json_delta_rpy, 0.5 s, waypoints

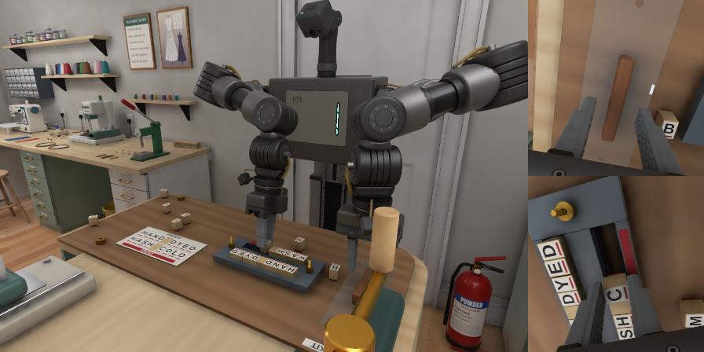R 535 67 56, 14 0 -99, -99 -2 -14, 23. L 546 304 67, 0 0 -100, 2 -100 0, 40. Base. Camera 1103 445 433, -79 -53 -30, -55 84 -2

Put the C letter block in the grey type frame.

{"right": {"position": {"x": 2.4, "y": 3.4, "z": -8.5}, "rotation": {"roll": -0.3, "pitch": 6.4, "yaw": 0.0}, "grip": 0.18}, "left": {"position": {"x": -0.2, "y": 0.0, "z": 0.1}}, "base": {"forward": -0.1, "left": 0.0, "turn_left": 0.0}}
